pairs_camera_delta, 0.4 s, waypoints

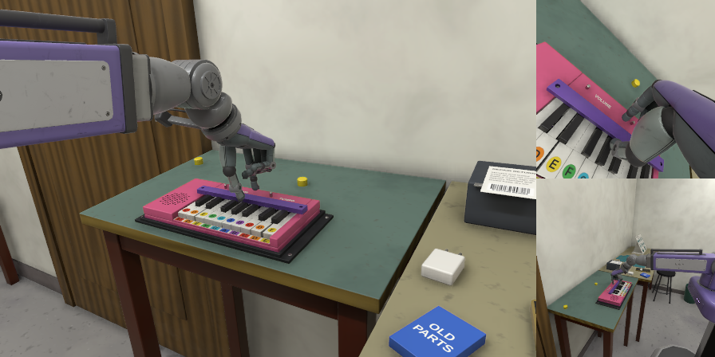R -36 17 757, 12 94 32, 53 -33 78, 14, tips 14 24 122, 15 71 123, 6 36 86, -9 31 78, -18 32 70. Base. Camera 1214, -7 -93 -37

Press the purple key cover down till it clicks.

position x=+12 y=-10 z=+16 rotation rx=+2.5 ry=-0.8 rz=+2.2 grip=-1 thumb thumb_x=+0 thumb_y=+0 thumb_z=+0 index index_x=+0 index_y=+0 index_z=+0 middle middle_x=+0 middle_y=+0 middle_z=+0 ring ring_x=+0 ring_y=+0 ring_z=-1 little little_x=+0 little_y=+1 little_z=+0 | base forward=+0 left=+0 turn_left=+0.0
